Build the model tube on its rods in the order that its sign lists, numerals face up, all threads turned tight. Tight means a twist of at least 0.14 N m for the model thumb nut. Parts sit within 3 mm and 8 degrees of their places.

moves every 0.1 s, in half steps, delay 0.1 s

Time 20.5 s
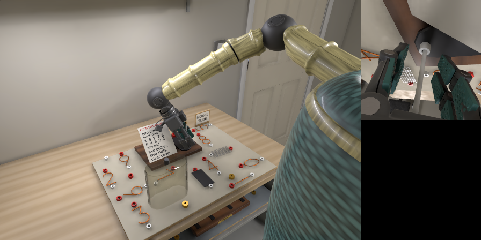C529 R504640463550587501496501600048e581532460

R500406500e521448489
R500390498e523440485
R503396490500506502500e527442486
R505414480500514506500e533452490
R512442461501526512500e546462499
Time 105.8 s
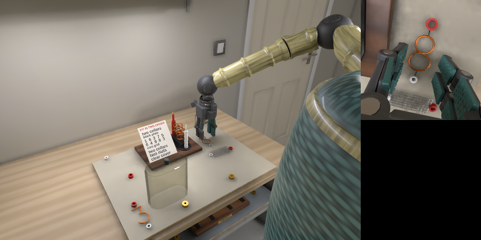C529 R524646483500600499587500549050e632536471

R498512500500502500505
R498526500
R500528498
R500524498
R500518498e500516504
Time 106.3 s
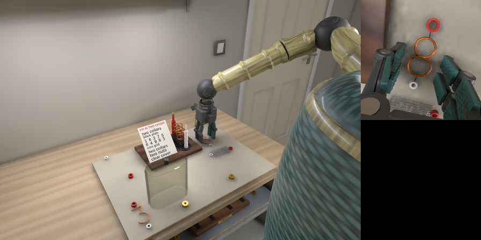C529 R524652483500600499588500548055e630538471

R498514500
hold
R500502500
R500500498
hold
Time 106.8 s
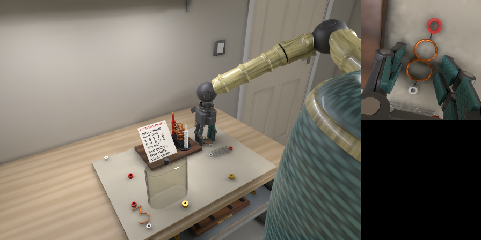C529 R524654483500600499588500548055e630540472

R500500500500500500481
hold
hold
hold
R498496498
R496480498
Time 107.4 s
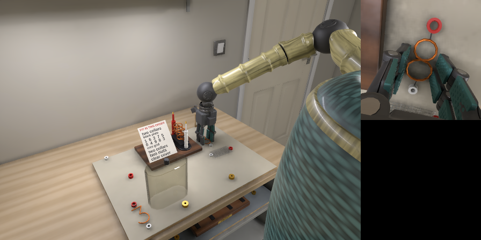C529 R524654483500600499588500548042e630540472

R492460498
R482432493e500470492
R473408490500498500500e497458488
R463396488e489450485
R457390485500496500500e481452485
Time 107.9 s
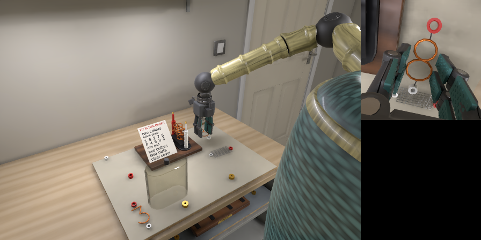C529 R520637481500600500587500549042e629530469

R455390485e477452483
R455398485498496500500e473454482
R449426483e463468486
R443458480500496500500e454484491
R449490483e456500497
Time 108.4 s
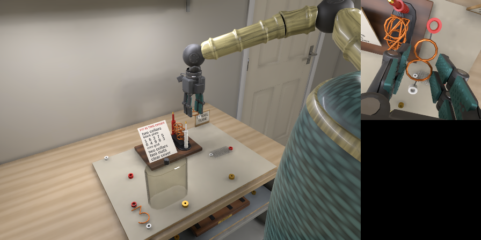C529 R507612477500600499586501552042e620520465

R463510488500498500500
R480510493
hold
hold
hold
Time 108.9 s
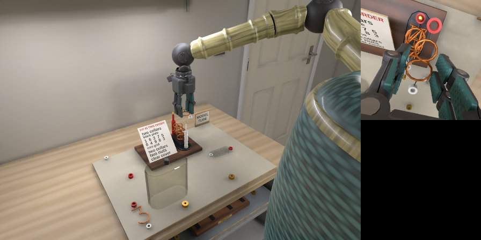C529 R500612474500600499585501553042e615521465

R486506495500498500500
R475510490
R475512490
R484512495
R494514498
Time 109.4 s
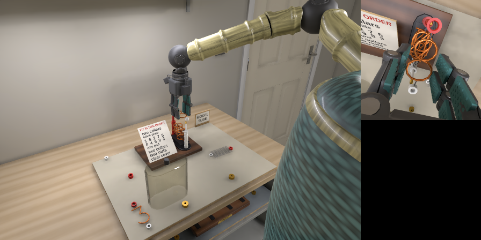C529 R496614473500600499584500554042e610522465

R500514500e498512504
R500516500e500512504
R500516500e498510504
R500518500e498508504
R500520500e496510504
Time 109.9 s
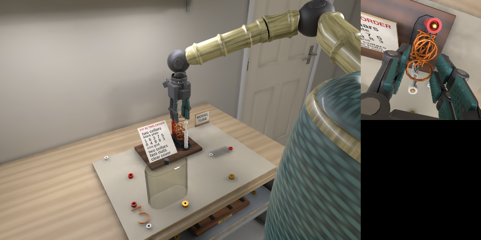C529 R495619473500600499584501554042e610524465

R500528500e496512504
R500532498e496514504
R500528498e496514504
R500520500e496512504
R500510500e498506502
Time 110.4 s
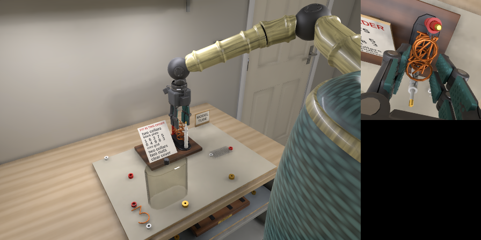C529 R495626473500600499584501554042e608528467

Re500500500
hold
hold
R500500500500500500510
R500500500500500500508
hold
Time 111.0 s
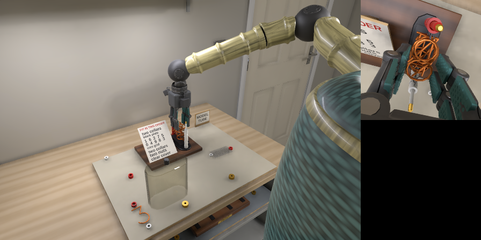C529 R495627473500600499584501554049e608528467

hold
R498490500
R498472500
R498450496e506476492
R499430490e511470491
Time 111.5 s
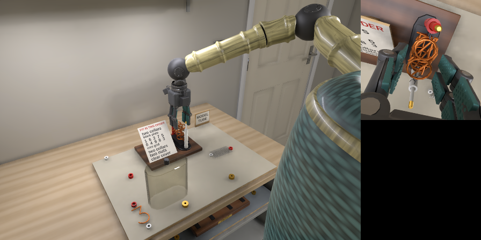C529 R495623473500600499584501554050e609525466

R496428472e505462486
R489444445e495462484
R483468417502498498500e483468483
R478484398e473472482
R477494388e465474482
